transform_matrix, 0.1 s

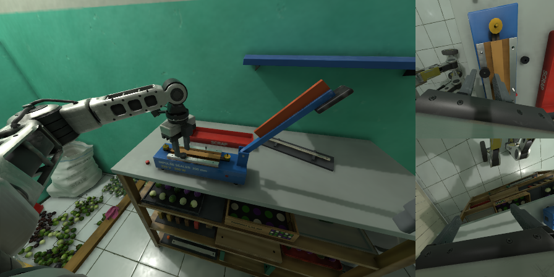R 319 -250 220, 0 0 -100, 0 100 0, 110. L 451 268 113, 0 0 -100, 97 -25 0, 37. Base. Camera 122 34 428, 77 32 -56, 38 -93 0
right matrix: -1.000 -0.002 0.003 0.319 -0.002 1.000 0.001 -0.250 -0.003 0.001 -1.000 0.220; gripper: 0.110
left matrix: 0.248 0.969 0.003 0.451 0.969 -0.248 0.002 0.268 0.003 0.003 -1.000 0.113; gripper: 0.037
base: 0.000 0.000 0.000

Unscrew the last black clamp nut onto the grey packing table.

left matrix: 0.248 0.969 0.004 0.451 0.969 -0.248 0.003 0.268 0.004 0.003 -1.000 0.101
